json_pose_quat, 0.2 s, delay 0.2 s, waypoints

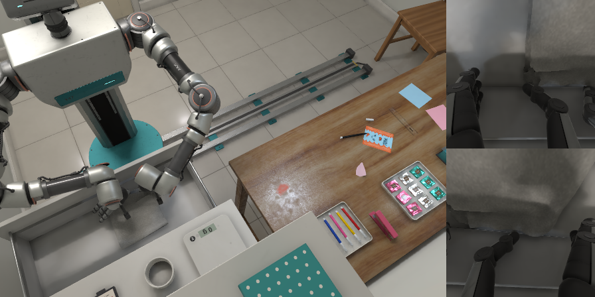R 464 -103 641, -29 -2 -96, 18 -98 -4, 83, tips 0 -11 145, 23 100 132, 0 89 139, -23 99 132. L 473 35 641, -29 -1 -96, -8 -100 3, 70, tips 0 12 145, 23 -76 146, 0 -76 146, -23 -76 146. Base. Camera 1050 30 1857, -42 25 -87, 51 86 1
{"right": {"position": [0.464, -0.103, 0.641], "rotation": [0.005, -0.985, -0.091, 0.146], "gripper": 0.083, "thumb": [0.000, -0.011, 0.145], "index": [0.023, 0.100, 0.132], "middle": [0.000, 0.089, 0.139], "ring": [-0.023, 0.099, 0.132]}, "left": {"position": [0.473, 0.035, 0.641], "rotation": [0.009, 0.988, -0.042, -0.146], "gripper": 0.070, "thumb": [0.000, 0.012, 0.145], "index": [0.023, -0.076, 0.146], "middle": [0.000, -0.076, 0.146], "ring": [-0.023, -0.076, 0.146]}, "base": [0.000, 0.000, 0.000]}

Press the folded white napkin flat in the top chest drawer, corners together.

{"right": {"index": [0.023, 0.103, 0.128]}, "left": {"position": [0.465, 0.035, 0.640], "rotation": [0.006, 0.987, -0.064, -0.146], "gripper": 0.071, "index": [0.023, -0.077, 0.146], "ring": [-0.023, -0.075, 0.145]}}
